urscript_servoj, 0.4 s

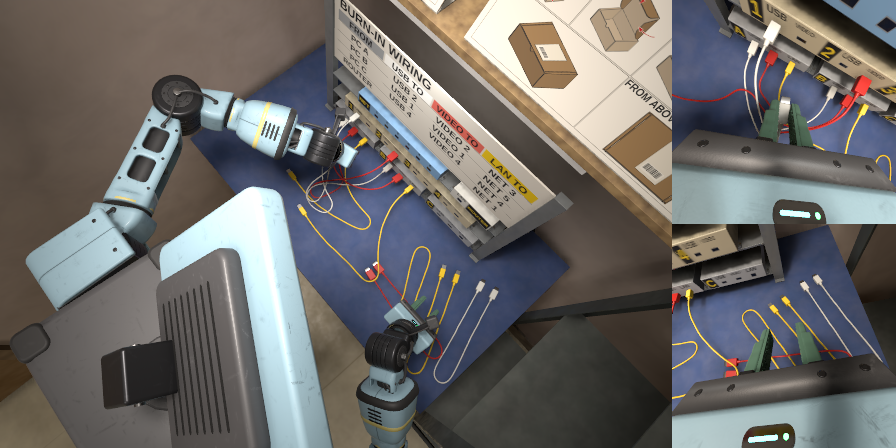R joints 24 33 -35 130 1 -83 45, 454 -203 145, 76 -1 -65, 1 -100 2, 33. L joints 98 41 -104 96 54 -68 82, 577 250 153, 48 14 -86, 27 -96 -1, 15. Torso joints 502. Base. Camera 225 -119 1166, 19 21 -96, 76 -65 0
servoj([0.4243, 0.5675, -0.6022, 2.2657, 0.0163, -1.4463, 0.7834]) # right
rq_move(179) # right
servoj([1.7079, 0.7169, -1.8135, 1.6792, 0.9455, -1.1782, 1.4357]) # left
rq_move(221) # left
set_torso([0.502])
set_base([0.000, 0.000, 0.0000])

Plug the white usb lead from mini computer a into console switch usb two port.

servoj([0.4243, 0.5676, -0.6022, 2.2675, 0.0161, -1.4470, 0.7833]) # right
servoj([1.6703, 0.5504, -1.7928, 1.4083, 1.0411, -0.9801, 1.0824]) # left
rq_move(255) # left
set_base([0.000, 0.000, 0.0001])
